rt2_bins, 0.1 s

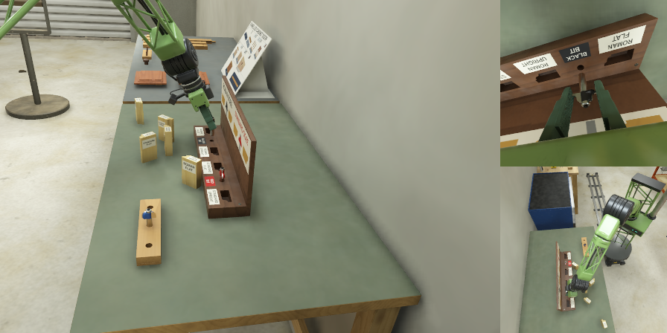R 1050 7 85, 30 -30 -91, 71 71 0, 37. Camera 136 -706 601, 74 45 -49, 55 -83 7

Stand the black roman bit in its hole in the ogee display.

0 128 128 124 128 128 128 188
